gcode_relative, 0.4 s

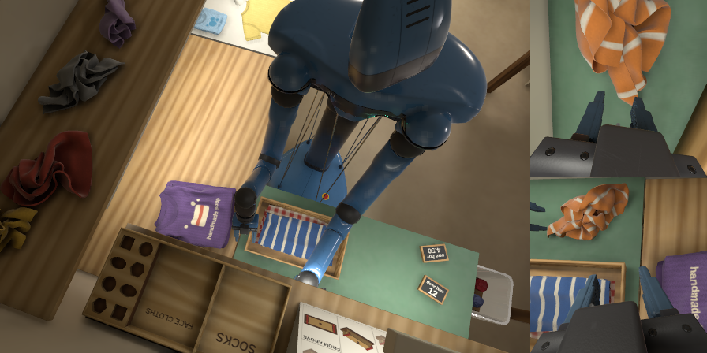R 576 -157 211, 52 20 -83, 35 -94 -1, 56. L 701 110 88, 35 -3 -94, -93 -11 -34, 39. Base. Camera 612 -55 1398, -24 -11 -96, -42 91 0

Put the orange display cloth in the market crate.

T2 G91 G1 X-1.4 Y2.5 Z4.4 A-2.8 B5.2 C11.9 S42.0
